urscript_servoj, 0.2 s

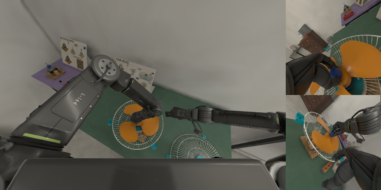R joints 77 72 -123 126 33 -14 4, 368 -193 213, 29 2 -96, 25 96 10, 64, tips 13 1 105, 19 77 106, 6 78 106, -8 34 56, -18 33 50. L joints 91 -10 -136 93 -82 81 12, 360 32 185, -1 1 -100, 6 -100 -1, 24, tips 13 -20 104, 20 -56 105, 5 -57 105, -8 -36 47, -18 -35 43. Torso joints 869. Base. Head 0 54. Camera 127 -3 789, 58 0 -81, 0 -100 0
servoj([1.3360, 1.2637, -2.1398, 2.1971, 0.5776, -0.2434, 0.0784]) # right
rq_move(53) # right
set_thumb([0.013, 0.001, 0.105]) # right
set_index([0.019, 0.077, 0.106]) # right
set_middle([0.006, 0.078, 0.106]) # right
set_ring([-0.008, 0.034, 0.056]) # right
set_little([-0.018, 0.033, 0.050]) # right
servoj([1.5808, -0.1689, -2.3696, 1.6192, -1.4257, 1.4050, 0.2022]) # left
rq_move(180) # left
set_thumb([0.013, -0.020, 0.104]) # left
set_index([0.020, -0.056, 0.105]) # left
set_middle([0.005, -0.057, 0.105]) # left
set_ring([-0.008, -0.036, 0.047]) # left
set_little([-0.018, -0.035, 0.043]) # left
set_torso([0.869])
set_base([0.000, 0.000, 0.0000])
set_head([0.0013, 0.9486])

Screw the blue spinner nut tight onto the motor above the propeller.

servoj([1.3348, 1.2630, -2.1386, 2.1967, 0.5768, -0.2441, 0.0795]) # right
set_index([0.020, 0.077, 0.105]) # right
set_middle([0.006, 0.079, 0.106]) # right
servoj([1.5727, -0.1518, -2.3561, 1.5994, -1.3908, 1.4053, 0.2488]) # left
rq_move(222) # left
set_thumb([0.013, -0.023, 0.104]) # left
set_middle([0.005, -0.056, 0.104]) # left
set_ring([-0.009, -0.036, 0.047]) # left
set_base([0.000, 0.000, -0.0003])
set_head([0.0042, 0.9501])
